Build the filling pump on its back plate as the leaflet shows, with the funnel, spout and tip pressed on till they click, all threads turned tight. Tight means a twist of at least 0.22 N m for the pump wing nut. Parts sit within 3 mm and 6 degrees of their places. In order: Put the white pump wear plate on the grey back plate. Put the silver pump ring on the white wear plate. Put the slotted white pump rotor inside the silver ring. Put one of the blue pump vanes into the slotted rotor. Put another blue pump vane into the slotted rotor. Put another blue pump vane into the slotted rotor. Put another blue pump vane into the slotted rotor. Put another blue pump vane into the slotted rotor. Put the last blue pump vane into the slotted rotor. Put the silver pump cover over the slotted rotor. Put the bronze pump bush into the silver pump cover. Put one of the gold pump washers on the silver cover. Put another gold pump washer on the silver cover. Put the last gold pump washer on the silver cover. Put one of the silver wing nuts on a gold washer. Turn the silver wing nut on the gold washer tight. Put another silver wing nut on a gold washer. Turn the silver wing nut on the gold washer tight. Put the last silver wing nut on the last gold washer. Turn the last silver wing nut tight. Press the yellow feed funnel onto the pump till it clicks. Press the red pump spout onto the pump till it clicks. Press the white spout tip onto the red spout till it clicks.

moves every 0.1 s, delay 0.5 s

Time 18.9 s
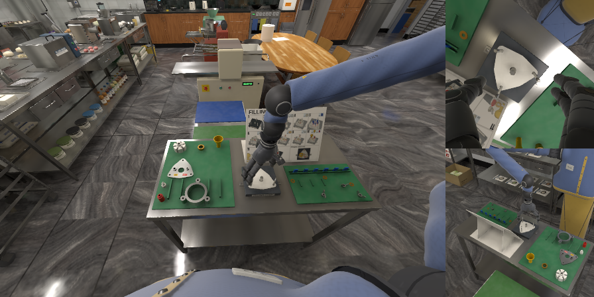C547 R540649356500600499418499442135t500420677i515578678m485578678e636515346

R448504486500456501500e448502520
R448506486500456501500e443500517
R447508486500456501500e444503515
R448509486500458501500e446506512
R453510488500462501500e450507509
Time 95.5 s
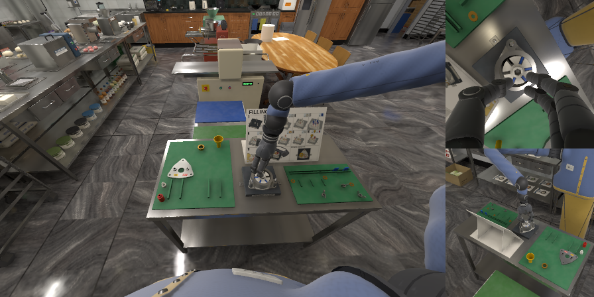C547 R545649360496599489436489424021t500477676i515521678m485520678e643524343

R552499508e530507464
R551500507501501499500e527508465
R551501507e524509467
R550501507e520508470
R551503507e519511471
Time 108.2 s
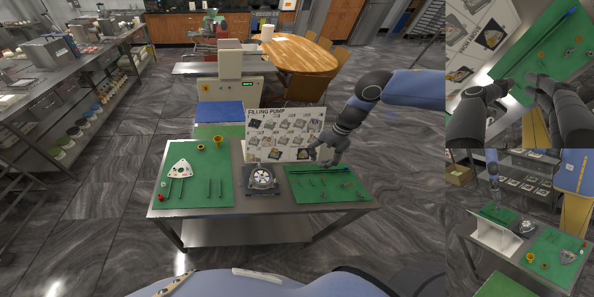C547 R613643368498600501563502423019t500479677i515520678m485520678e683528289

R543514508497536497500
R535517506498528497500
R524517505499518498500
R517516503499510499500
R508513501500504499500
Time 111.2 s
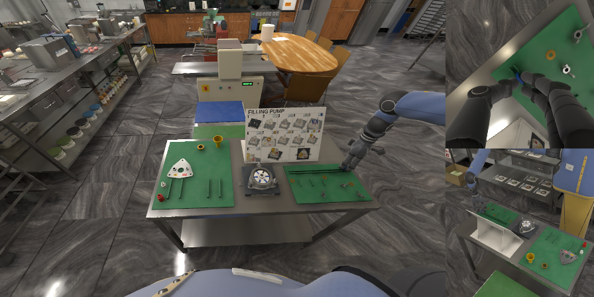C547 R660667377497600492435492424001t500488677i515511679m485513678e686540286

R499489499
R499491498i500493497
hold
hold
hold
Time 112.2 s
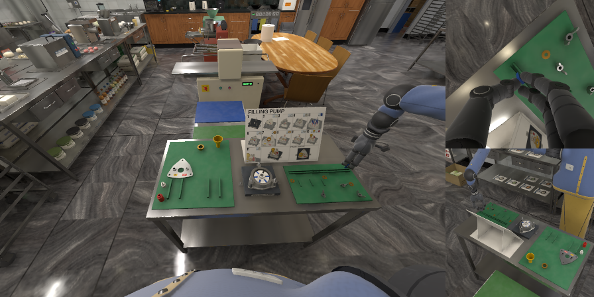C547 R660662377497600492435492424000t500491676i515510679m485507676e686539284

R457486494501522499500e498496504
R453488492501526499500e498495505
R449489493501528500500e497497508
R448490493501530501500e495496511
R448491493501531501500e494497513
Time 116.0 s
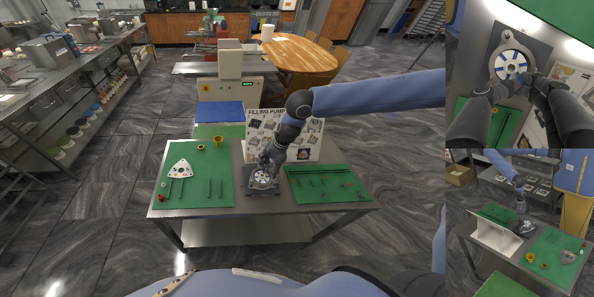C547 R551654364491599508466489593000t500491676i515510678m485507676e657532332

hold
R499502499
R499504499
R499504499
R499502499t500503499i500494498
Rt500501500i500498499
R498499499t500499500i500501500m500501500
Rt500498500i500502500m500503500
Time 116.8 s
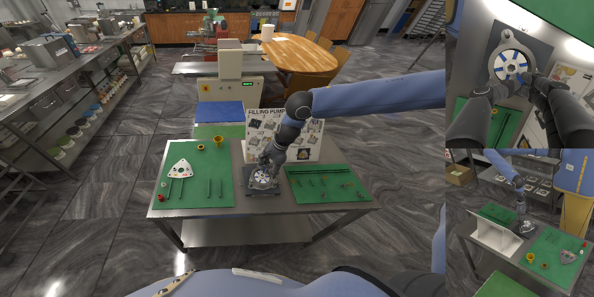C547 R551656364491599508466489593000t500491676i515510678m485507676e657533333

Rt500496500i500503500m500504500
Rt500495500i500504499m500505500
Rt500491500i500505499m500505501
Rt500491501i500503500m500505502
Rt500492501
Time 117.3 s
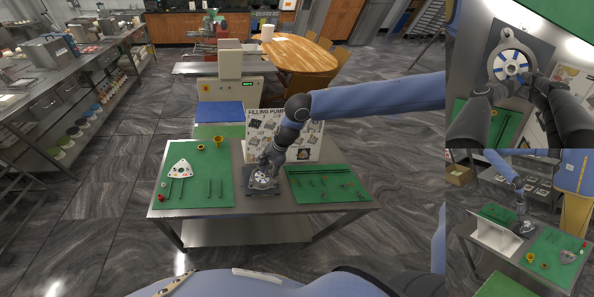C547 R551657364491599508466489593000t500491677i515511679m485507676e656534333

Rt500494501
R499499499t500491501i500504500m500506500
R499493499t500482501i500512500m500514500e504495496
R497486499t500472500i500520500m500521500e501491497
R489479499501497500500t500475499i500525500m500526500e496487501
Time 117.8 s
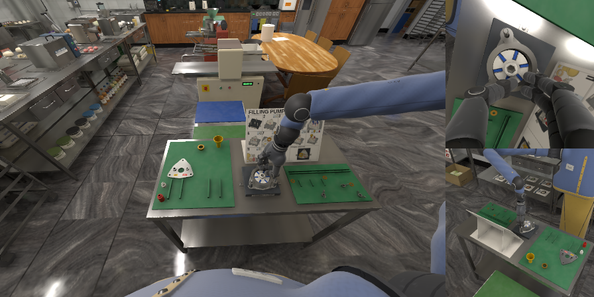C547 R551657364491599508466489593009t500484676i515516678m485514677e656534333

R478476501501494499500t500479499i500527499m500527500e486486511
R465478503500488498500t500480500i500528499m500527500e471486524
R455483504500482497500t500483501i500523500m500523500e460486532
R447487505500478497500i500514500e453486535
R445491505500476497500t500495500e451488534
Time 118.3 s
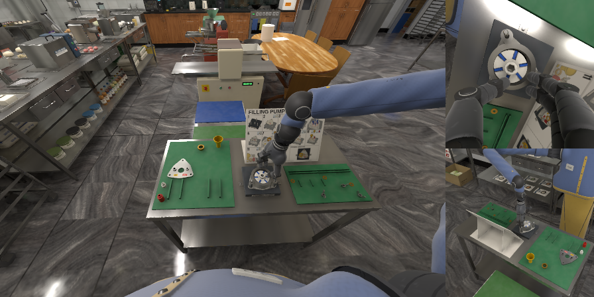C547 R551654364491599508466489593041t500464677i515527679m485527678e656532333

R445494504501474497500e446493533
R445496504501473497500e446494530
R444498504500473498500e445494526
R445499505500473498500
R444501505500473498500
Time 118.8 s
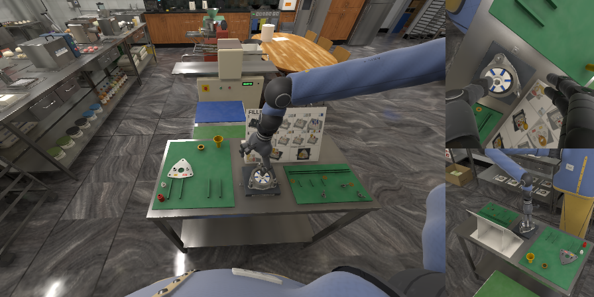C547 R531644366493599507442490581108t500434677i515564679m485565679e638523347

R445503504500473498500e444499518
R446504504500473498500
R445504505500474498500
R446507505500475499500e445504510
R446508504500474499500e444502507
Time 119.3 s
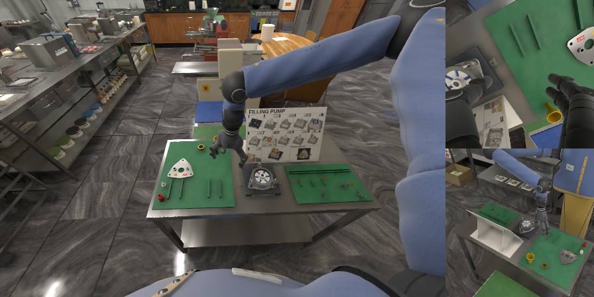C547 R502643369495600504409494542111t500433677i515566678m485567678e606518364

R447510504500475499500e445505505
R450513504499477499500e448508503
R456514503499481500500e454509501
R463515503500485500500
R472515502501490500500
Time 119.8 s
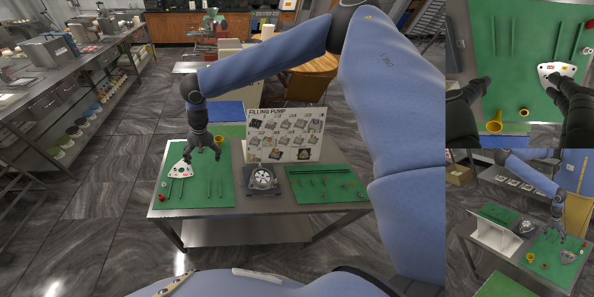C547 R472646372498600501400498492111t500432677i515566678m485567678e573518372

R480515501501494501500
R489513500
R495510499
R498504499500500500500
hold
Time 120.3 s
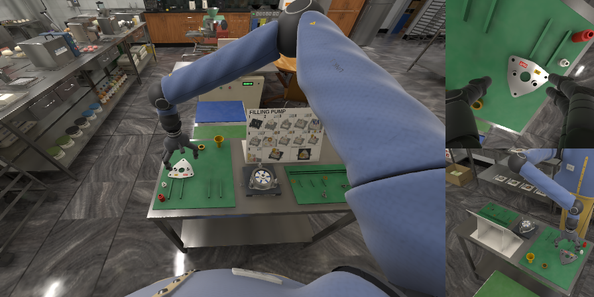C547 R448654375500600498411499453111t500432677i515566678m485567678e545521374

hold
R500499499
hold
hold
hold
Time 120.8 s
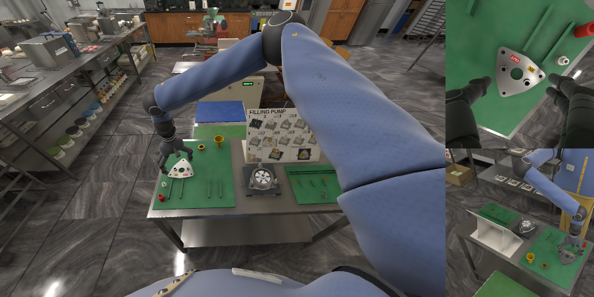C547 R441661376500600499414499449111t500432677i515566678m485567678e539526374

R499506498
R499513498501499500500
R499517498
R499517499
R500514499
R500509499
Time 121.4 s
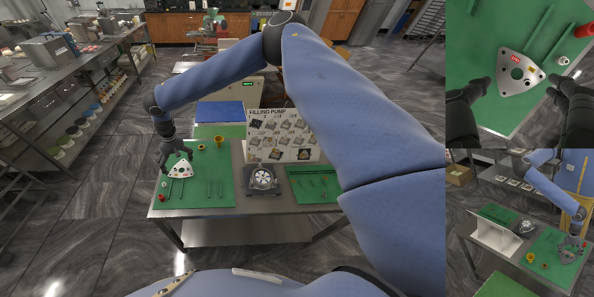C547 R442661376500600499414499449111t500432677i515566678m485567678e539526374

Re498502500
hold
hold
Rt500506500i500496500m500497500
Rt500513500i500488500m500489500
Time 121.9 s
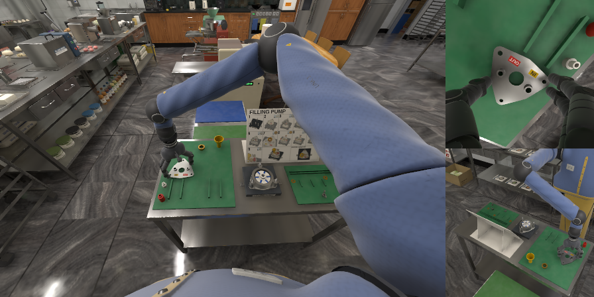C547 R442669375500600499415499448111t500432677i515566678m485567678e538532375

Rm500489500
Ri500488500m500488500
Rt500506500i500499500m500488500
Rt500498500i500496500m500497500
Rt500510500i500488500m500488500
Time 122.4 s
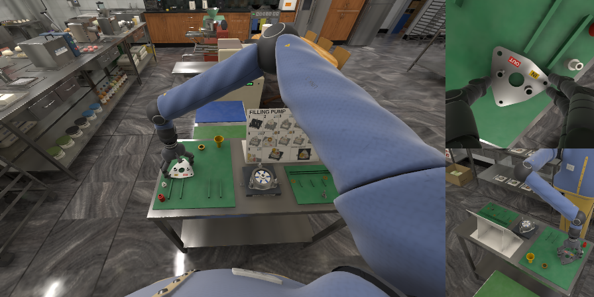C547 R442670375500600500415500448110t500433676i515565678m485566678e537532375

Rt500521499i500480499m500480499
Rt500526498i500477499m500478499
R500497499
R500493499
R500489499
R499484499
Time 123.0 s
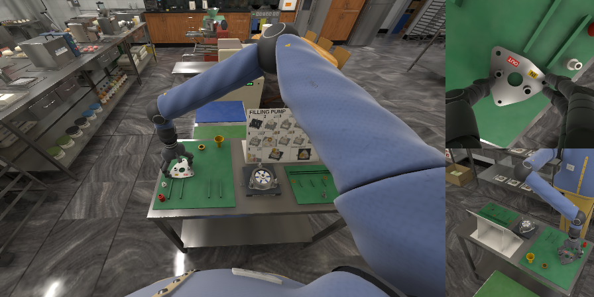C547 R442670375500600499415499448095t500441676i515559678m485558678e538532375

R499485499
R499486499
hold
R499495499
hold
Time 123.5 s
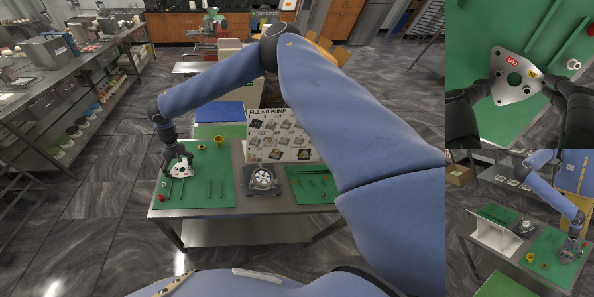C547 R442668375499600499415499448095t500440677i515558678m485557678e538531374

hold
R502490498
R506483497
R515478496e515486499
R525477495e524483499
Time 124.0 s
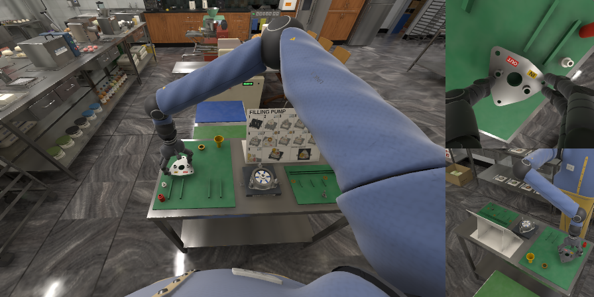C547 R442664375499600499415499448095t500440677i515558678m485557678e539528374

R536476494e536482499
R544478491e543483498
R549479491e546483496
R552481490e550484494
R552483490e552488493
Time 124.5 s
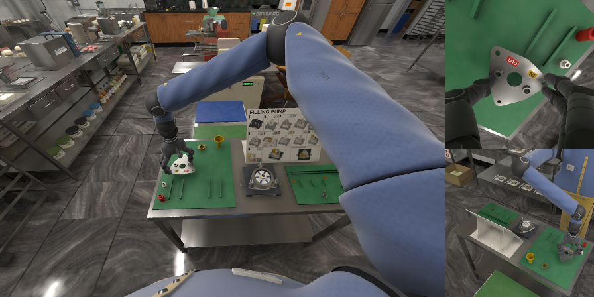C547 R445659374499600499415499448095t500440677i515558678m485557678e543524374

R552485489e551489491
R552486489e550488488
R553487490e552490486
R553488490e552493484
R553490490499499499500e552495482
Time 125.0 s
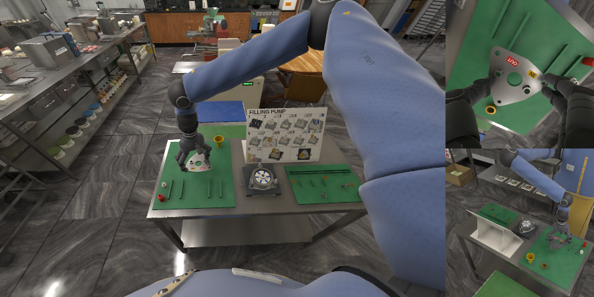C547 R469649370499600500415499448095t500440677i515557678m485557678e567514372

R554492489e553496479
R552492489500500499500e552497477
R552493489e552497474
R551496490e550501473
R546499491e544505475
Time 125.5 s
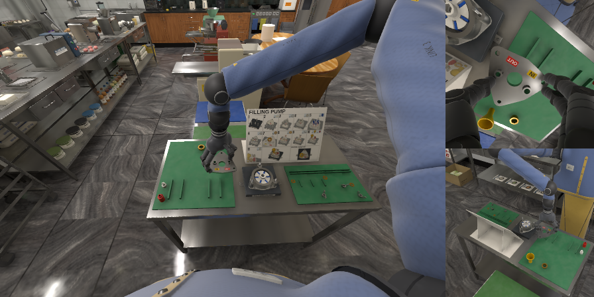C547 R498643365499600500415499448095t500440677i515557678m485557678e596509365

R540501492e538506477
R531503493e530506481
R522506495e521508487
R512506497e511509494
R505505498e505507498
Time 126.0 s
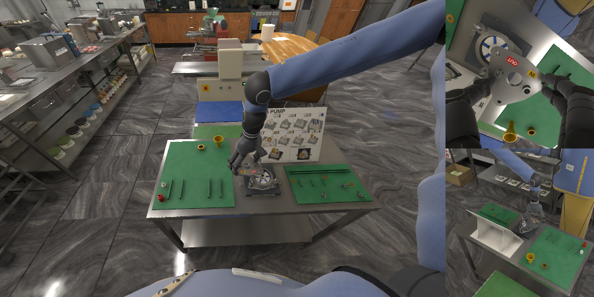C547 R527641359499600499415499447094t500440677i515557678m485557678e625508351

R501501499e502502499
Re503500498
hold
hold
hold
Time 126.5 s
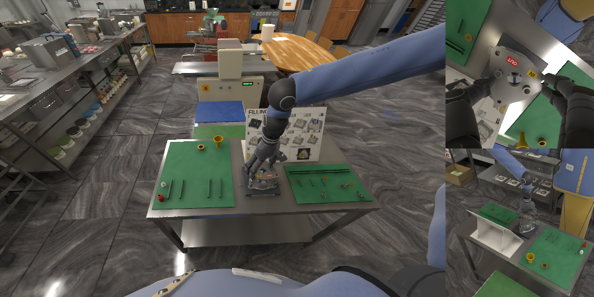C547 R542646357499600499415499447094t500440677i515557678m485557678e639512343

hold
hold
R499499498
R500502498
R500502498
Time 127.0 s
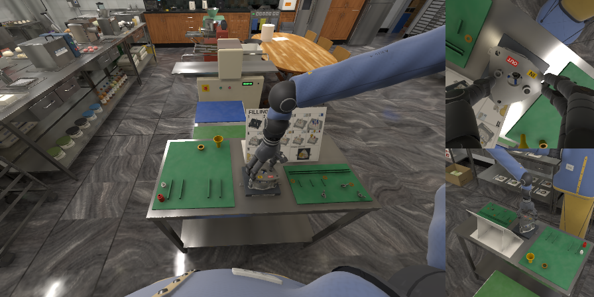C547 R543647357499600499415499447094t500440677i515557678m485557678e639513343

R499501499
R498502499
R499504499
R499507499
R499509499e500508502
R499507499e499507502
R499504499e500506501
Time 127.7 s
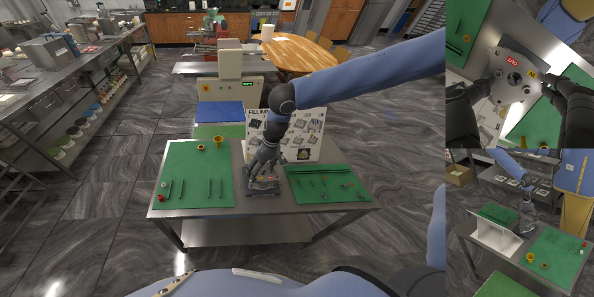C547 R543649356499600499415499447094t500440677i515557678m485557678e639514344

Re502502499
hold
hold
hold
hold
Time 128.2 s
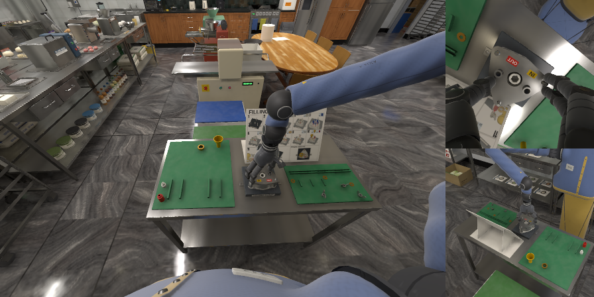C547 R543655357499600499415499447094t500440677i515557678m485557679e638518345

R499500498t500523499i500481499m500481499
Rt500512500i500491500m500491500
Rt500499500i500502500m500503500
Rt500495500i500506500m500507500
Rt500494500i500507500m500508500
Rt500494499i500507499m500507499
Rt500495499i500502499m500502499
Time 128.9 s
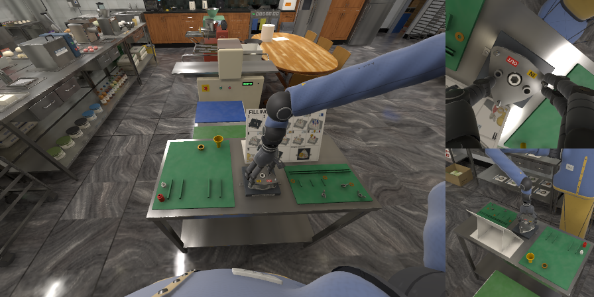C547 R543655357499600499415499447095t500440677i515557678m485557679e638519346

Rt500496500
R499496499t500497500i500499500m500499500
R499491499
R499486499t500499500
R499483499t500502500e505490493
R499484499e504490494
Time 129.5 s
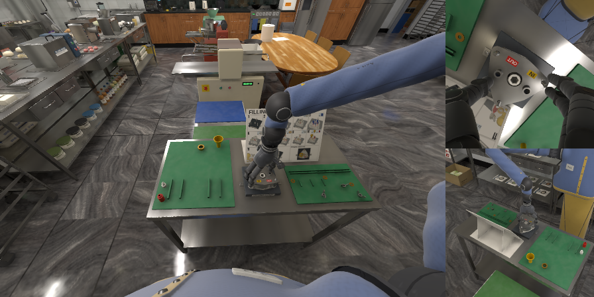C547 R543656357500600500415500447107t500435676i515564678m485565678e638519346

R498488499
R498493499
hold
hold
hold
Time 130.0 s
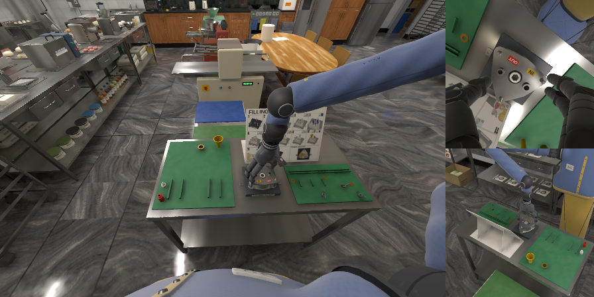C547 R544651356500600499415499447108t500433676i515564678m485564678e639515344

Rt500499501i500501501m500501501
Rt500492502i500508501m500508501
R499498499t500483502i500517501m500517501
Rt500480500i500521500m500521500
Rt500483499i500514500
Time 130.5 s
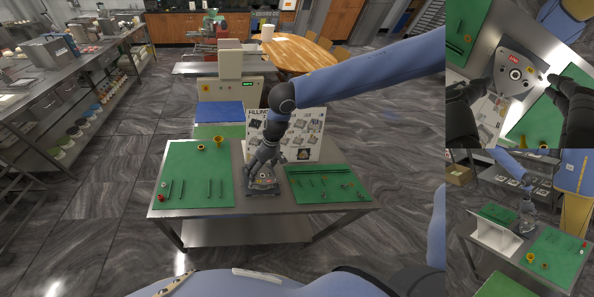C547 R543648357500600499415499447107t500434676i515564678m485564678e639513344

Ri500510499m500510499
Rt500495499
Rt500499499
hold
R498496500t500508500i500491500m500491500
R495491502500499500500t500512500i500488500m500488500
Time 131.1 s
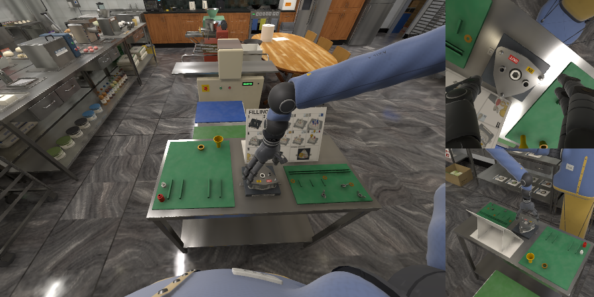C547 R543648357500600499415499447152t500410677i515586679m485587679e639513344

R488486507500498500500t500512500i500489500m500489500
R479485514500496500500t500509499i500489499m500490499
R471487521500494500500t500506500i500489500m500489500e474491514
R463489527500492500500t500505500i500489500m500489500e465492519
R459492530500490500500t500506500i500488500m500489500e462494521
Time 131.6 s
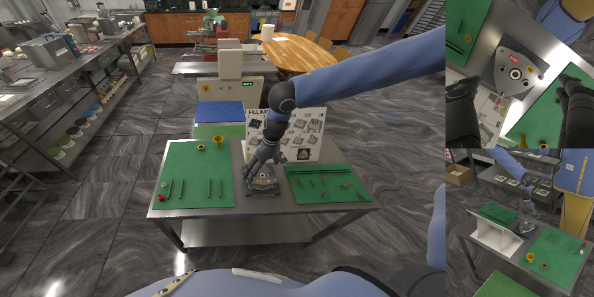C547 R543647357500600499415499447149t500413677i515584679m485585679e639513343

R456494532500489500500t500507500i500488500m500489500e459497522
R455496532501488500500t500508500i500488500m500489500e458499521
R456498532501488500500t500508500i500488500m500489500e459501519
R457500532501489501500t500509500i500488498m500488500e457504518
R457503532501489501500t500509500i500488493m500488496e458505517
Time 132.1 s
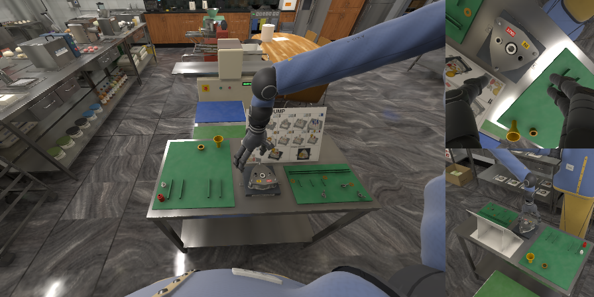C547 R529640368500600499421499438118t500427677i515567678m485567678e627507350

R456505532501488501500t500509500i500488487m500488490e456506516
R457507531501488500500t500509499i500488484m500487483
R457510532501489500500t500509499i500495492m500489486
R457513531501489500500t500512492i500497495m500497493
R459517530501489500500t500512487i500498498m500498498e453515511
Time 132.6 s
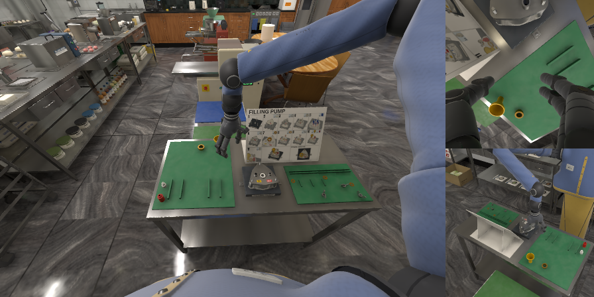C547 R505640387500600499437499422087t500439677i515548677m485550678e602506361

R461521529502490501500t500512484m500499499e454519510
R466525525502493501500t500509493e461521508
R473527519501495500500t500508500i500492497m500492497
R482527513501496500500t500498502i500499500m500499500
R489525508t500499497
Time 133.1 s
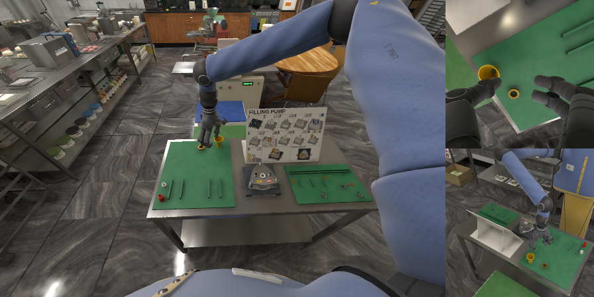C547 R482646405500600498456498410055t500456672i515534661m485534661e576511370

R495520504t500501497i500499500m500499500
R498513500t500510495i500492497m500492497
R499507499t500502498i500500499m500500499
Rt500497499i500504501m500504501
Ri500506502m500506502
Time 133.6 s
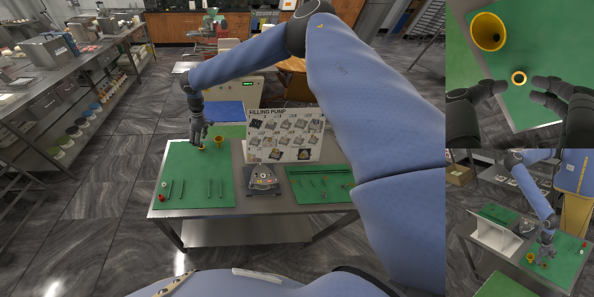C547 R468661416500600498467498406041t500466663i515529659m485529659e555521374

R499499499
hold
hold
hold
R499504498
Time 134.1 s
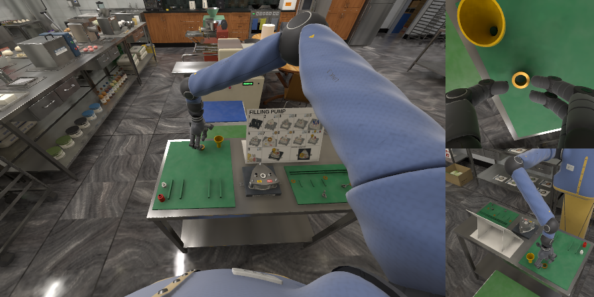C547 R467666417500600499466499406039t500468658i515530659m485530659e553526375

R498508497
R498510497501499500500
R499510498
R500508498
R499505499
R499502499
hold
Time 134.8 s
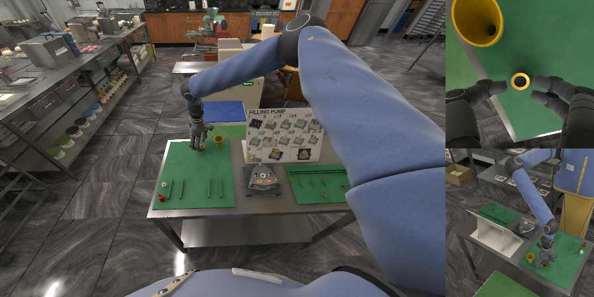C547 R467668417500600499466499406043t500466658i515532660m485532660e553528375

Rt500501500i500496500m500496500
Rt500502500i500495500m500495500
Rt500505500
Rt500506500i500495500m500495500
Ri500495500m500495500
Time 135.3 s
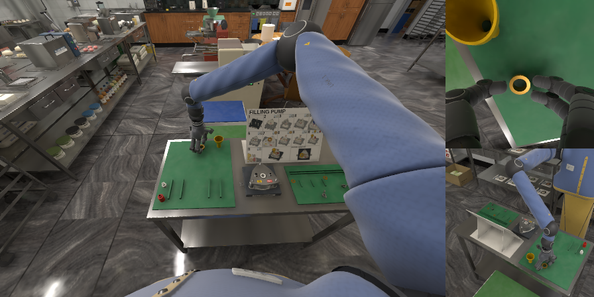C547 R467673417500600500467500406043t500466658i515532660m485532660e552530375

Rt500503500i500495500m500495500
Rt500498500i500495500m500495500
Rt500500499i500499499m500499499
Rt500505497i500497498m500497498
Rt500509496i500496497m500496497
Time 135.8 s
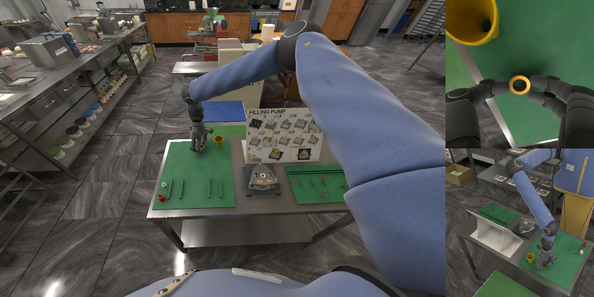C547 R467673417500600500467500406032t500471658i515526660m485526660e552530375

R499498499t500510496i500494497m500494497
R499495499t500511496i500492497m500492497
R499491499
R499488499
R499488499i500491497m500491497
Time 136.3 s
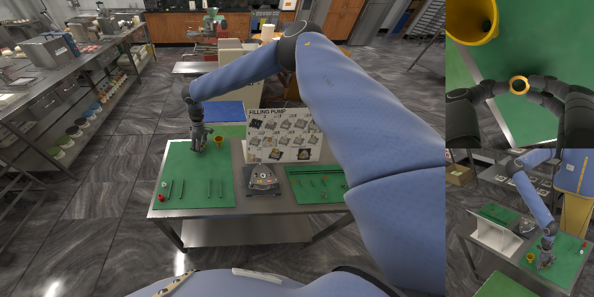C547 R467673417500600500467500406029t500471658i515523660m485523660e552530375

R499489499e499494499
R499491499e498495499
hold
hold
hold
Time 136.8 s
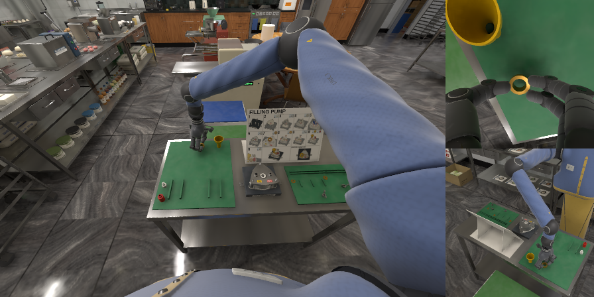C547 R467669417500600500467500406028t500472659i515523660m485523660e553529375

R501493497
R505486495
R511481490
R518481484
R528480479
R534481473e538483494
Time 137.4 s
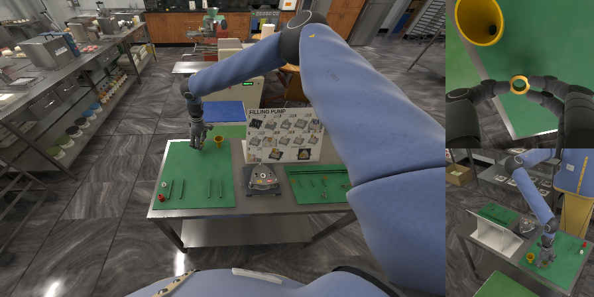C547 R467667417500600500467500406028t500472659i515523661m485523660e553526375

R538483470e541483492
R540484469e543486491
R541487468e542490490
R540489468e542490488
R541491468499499499500e542491487
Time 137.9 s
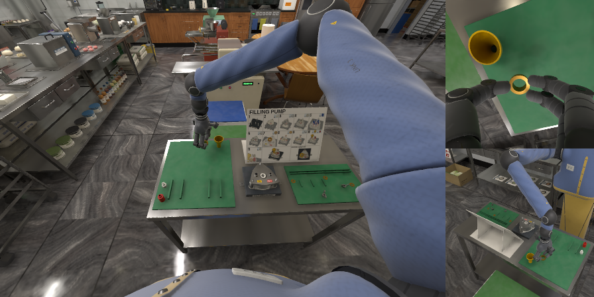C547 R475658410500600501467500406028t500472659i515523661m485523660e565518373

R542491468e543493486
R542493467e543494484
R542495468e542496483
R541496468e542497482
R542497468e543498480
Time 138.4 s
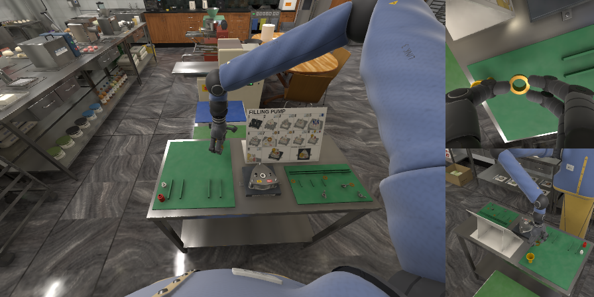C547 R497650394499600501467501406028t500472659i515523661m485523660e588509367

R541499468499499499500e542501479
R540501469
R534503472e544520481
R530505476e542524482
R523508482
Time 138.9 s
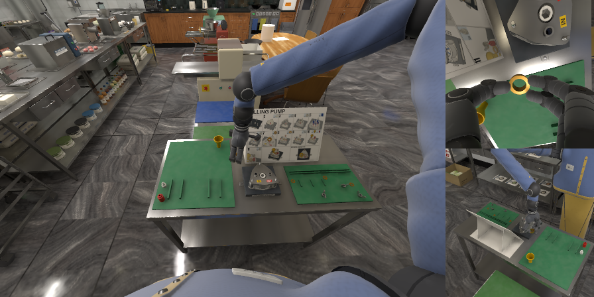C547 R520647376500600501468501405028t500472659i515523661m485523660e612506357

R516509487
R508508491
R503507495
R501504498
hold
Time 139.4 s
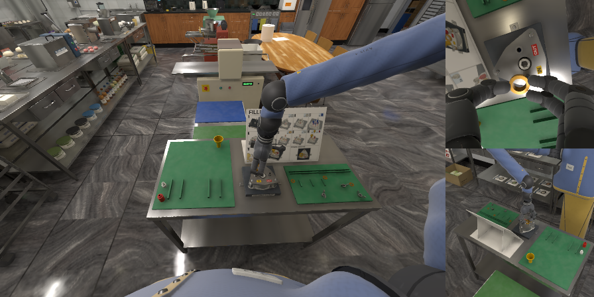C547 R541649361500600500469500405028t500472659i515523661m485523660e634511346

hold
hold
hold
hold
hold
